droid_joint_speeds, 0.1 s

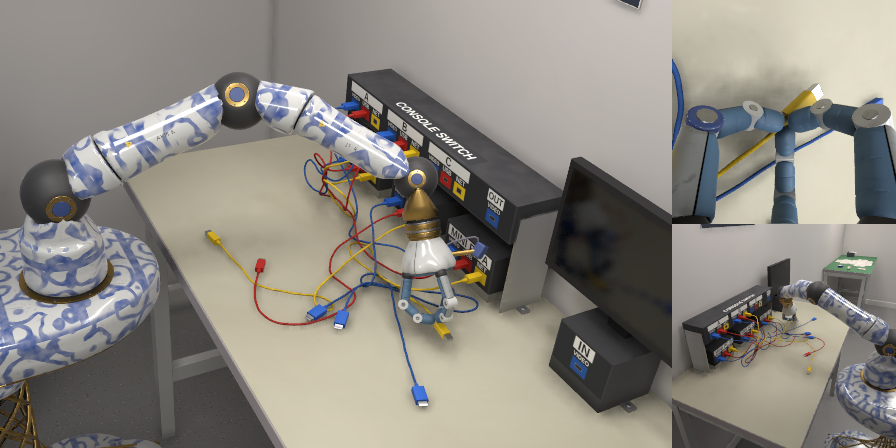R joints 4 61 -43 64 11 51 124, 596 -374 28, -3 -50 -86, -89 -37 25, 5, tips 0 -9 132, 11 6 129, -8 6 132. Torso joints 497. Base. Camera -131 -1223 909, 43 72 -53, 88 -47 7

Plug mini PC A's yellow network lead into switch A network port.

[-0.03, -0.10, -0.03, -0.03, -0.02, 0.12, -0.02, 1.00, 0.000, 0.000, 0.000, 0.000, 0.000, 0.000, 0.010, -0.005, -0.005, 0.000, 0.000, 0.000, 0.00]
